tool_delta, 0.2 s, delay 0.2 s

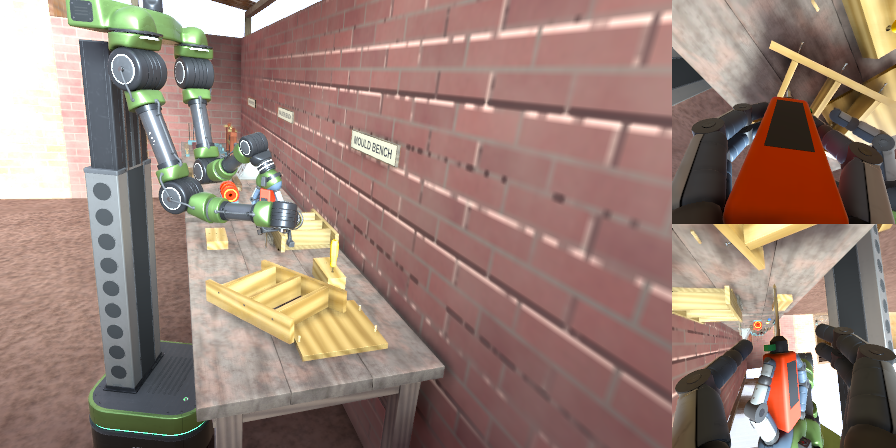R -176 479 1357, -51 48 71, -81 0 -58, 70, tips 0 -44 146, 12 42 147, -12 43 147. L -206 448 1415, -6 100 -2, 93 5 -36, 35, tips 0 30 144, 12 -22 145, -12 -23 146. Base. Camera 745, 3 31 95, 100 -8 0

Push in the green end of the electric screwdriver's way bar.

R485515519500500500501t500500500i500500500m500500500 L500499499500500500485t500465486i500525491m500526490 B500500500
